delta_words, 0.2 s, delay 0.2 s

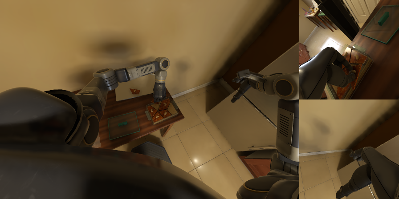R 400 384 274, 3 100 8, 40 -8 91, 96, tips 15 -12 123, 21 106 124, 4 106 125, -13 107 122, -28 104 102. L 42 585 335, 0 100 0, 8 0 100, 2, tips 15 -33 124, 17 -56 125, 7 -45 63, -10 -43 56, -22 -42 51. Base. Head 20 60. Camera 800, 0 87 50, 100 0 0

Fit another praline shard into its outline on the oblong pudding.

R right 0 L right 4 near 21 cw 17 close 2t502489496i502511496m500500501r500500500l500500500 B500500500 E500500
